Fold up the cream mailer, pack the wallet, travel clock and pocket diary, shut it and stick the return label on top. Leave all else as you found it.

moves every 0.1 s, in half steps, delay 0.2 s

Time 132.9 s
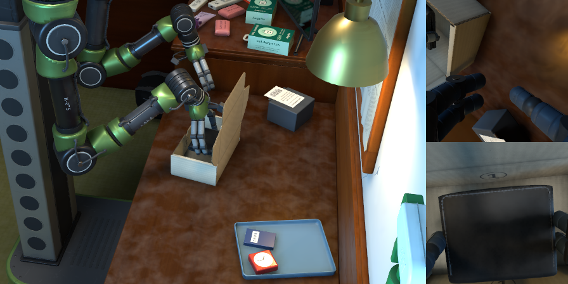C538 R508796637526596491467500406102t500442646i512561647m488561647e416776594 L507784695539576449499556583024t500521646i512480647m488480646e411775700

R498544498
R498522498
R498510500
hold
hold
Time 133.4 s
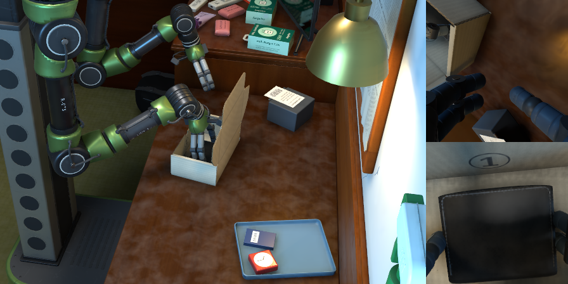C538 R508807637526596491467500406102t500442646i512561647m488561647e412776592 L507784695539576449499556583024t500521646i512480647m488480646e411775700

hold
R498498500500500500500
hold
hold
hold
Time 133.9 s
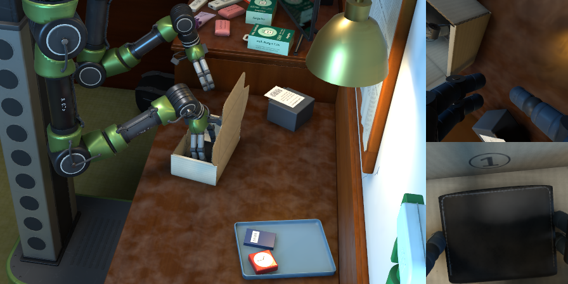C538 R508807637526596490467499406102t500442646i512561647m488561647e412776592 L507784695539576449499556583024t500521646i512480647m488480646e411775700

Rt500513501i500488502m500488502
Rt500505501i500495501m500495501
R500500498t500499500i500501500m500501500
Rt500498500i500502500m500502500
Rt500498500i500503500m500503500
R498498500t500497500i500504500m500504500
Rt500493500i500504500m500505500
R498498500i500502500m500503500
R498498500m500501500
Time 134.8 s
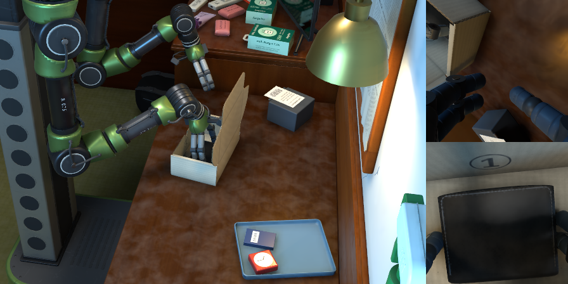C538 R508807637526596490467499406110t500438646i512565647m488565647e412776592 L507784695539576449499556583024t500521646i512480647m488480646e411775700

R498482500m500499500
R498460498
R498424500
R498394498
R498394500
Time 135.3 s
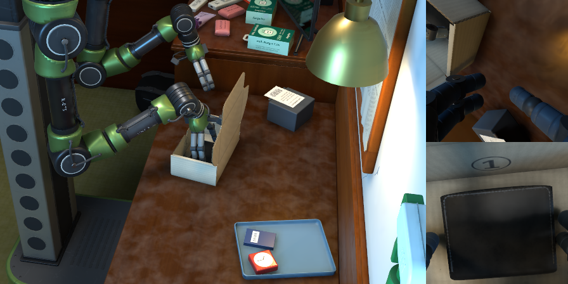C538 R508805637526596491467500406119t500432646i512568647m488567647e412776592 L507784695539576449499556583024t500521646i512480647m488480646e411775700

R498412500
R498444500
hold
hold
R498496498
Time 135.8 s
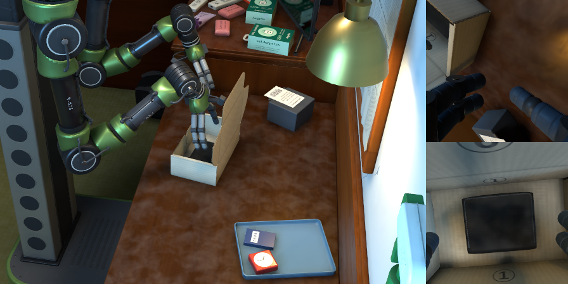C538 R508787637526596491467500406119t500432646i512568647m488567647e419776595 L507784695539576449499556583024t500521646i512480647m488480646e411775700

hold
hold
R485496478502496500500t500505500i500494500m500494500
R469494454502494502500t500511500i500489500m500489500
R448488421502494502500t500510499i500490499m500489499
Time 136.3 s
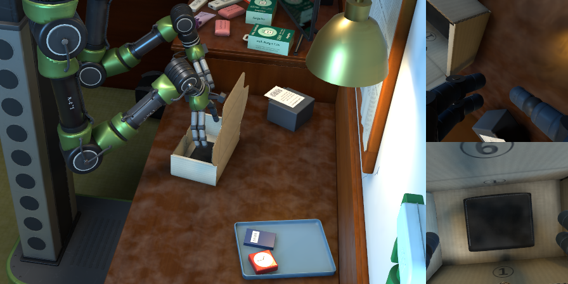C538 R508786637526596491467500406118t500432646i512567647m488567647e420776595 L507784695539576449499556583024t500521646i512480647m488480646e411775700

R434484396501494504500t500510499i500490499m500489499
R430482381t500510500i500489500m500489500
R435482374499500504500t500512500i500488500m500489500
R447486370497508505500t500504500i500497500m500496500
R460490366495516505500t500501500i500498500m500497500
